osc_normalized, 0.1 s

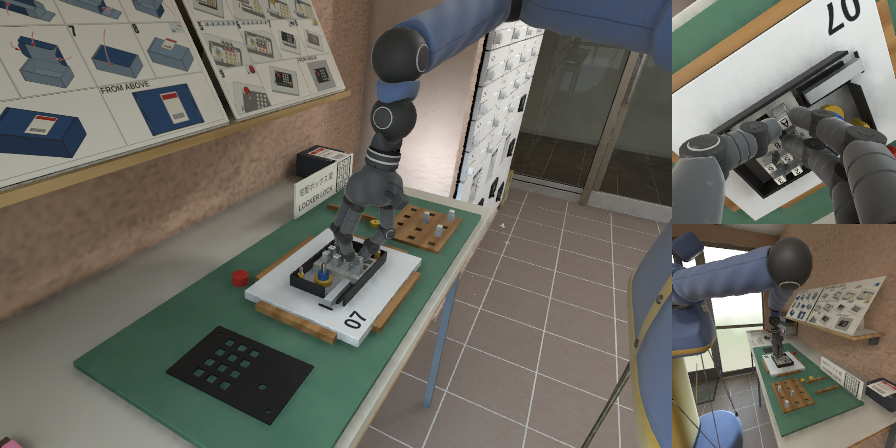R 587 -174 83, 11 11 -99, 57 81 15, 2, tips 0 -14 177, 15 14 179, -15 8 177. Base. Camera 289 493 522, 41 -79 -46, -87 -49 6

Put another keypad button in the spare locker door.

[0.000, 0.000, 0.000, 0.000, 0.000, 0.000, 0.94, 0.000, -0.013, 0.000, 0.000, 0.013, 0.001, 0.000, 0.008, -0.006, 0.000, 0.000, 0.000]
